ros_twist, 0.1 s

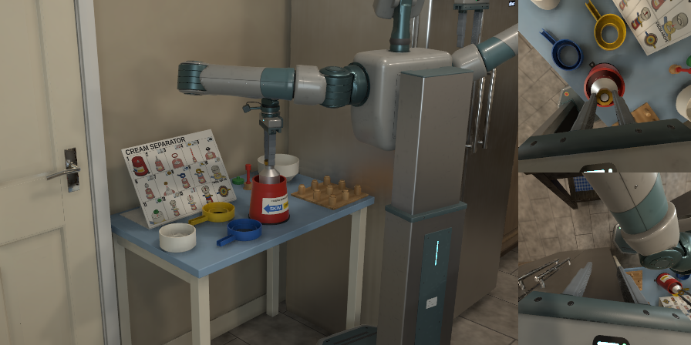R 132 -396 619, 0 0 -100, 0 100 0, 60. L 400 263 211, 0 0 -100, 96 -27 0, 37. Base. Camera -1440 1388 883, 82 -48 -32, -51 -86 0

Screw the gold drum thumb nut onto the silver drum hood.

right_twist: {linear: {x: 0.000, y: 0.000, z: 0.000}, angular: {x: 0.00, y: 0.00, z: 0.00}}
right_gripper: {position: 0.060}
left_twist: {linear: {x: -0.005, y: -0.008, z: 0.000}, angular: {x: 0.01, y: -0.01, z: -1.96}}
left_gripper: {position: 0.031}
cmd_vel: {linear: {x: 0.000, y: 0.000}, angular: {z: 0.00}}
